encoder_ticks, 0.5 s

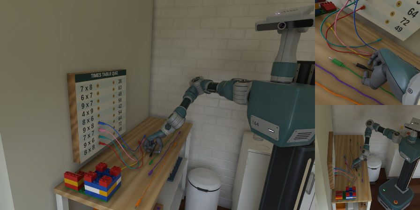R joints 79 81 -114 121 -157 48 -73, 459 -313 3, 12 21 -97, 87 -49 0, 11, tips 17 28 106, 17 66 108, 6 44 74, -10 40 66, -22 39 60. Torso joints 590. Base. Camera 667 543 511, -24 -93 -26, -97 24 5
2943,2969,754,3422,262,2597,1220,11,17,28,106,17,66,108,6,44,74,-10,40,66,-22,39,60,590,0,0,2048

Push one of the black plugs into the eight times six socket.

2966,3018,769,3444,311,2592,1155,12,17,29,106,17,66,108,6,44,74,-10,40,66,-21,39,59,590,0,0,2048
